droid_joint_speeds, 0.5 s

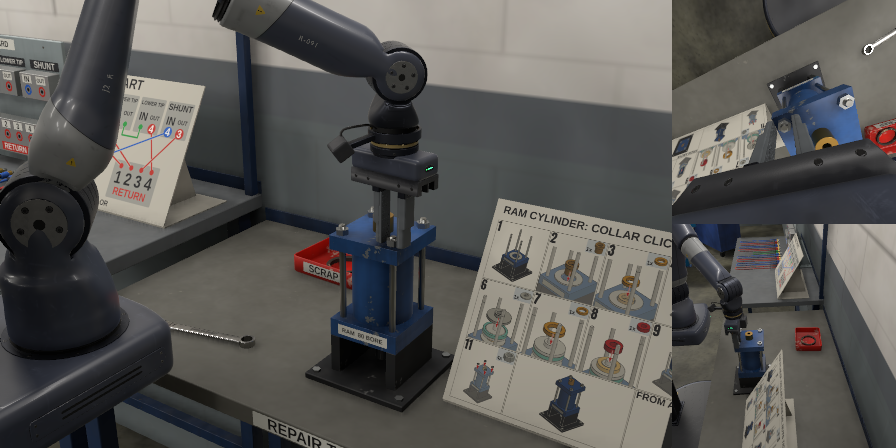R joints 47 30 86 0 64 -40, 363 -325 246, 0 0 -100, 11 99 0, 24. Torso joints 561. Base. Camera -528 -850 665, 77 53 -36, 57 -82 -2

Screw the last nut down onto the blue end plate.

[0.00, 0.00, 0.00, 0.00, 0.00, -2.01, 0.78, 0.000, 0.000, 0.000, 0.000]
